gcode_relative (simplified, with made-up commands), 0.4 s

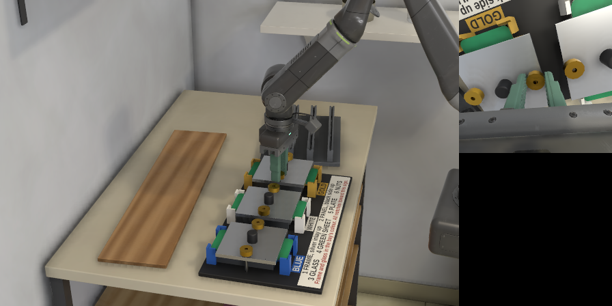R 533 52 69, 0 0 -100, 9 100 0, 26. Base. Camera 17 1526 948, 35 -81 -47, -92 -39 -2

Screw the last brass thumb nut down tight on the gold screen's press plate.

G91 G1 X0.0 Y0.0 Z0.0 A0.0 B0.0 C-47.6 S0.1
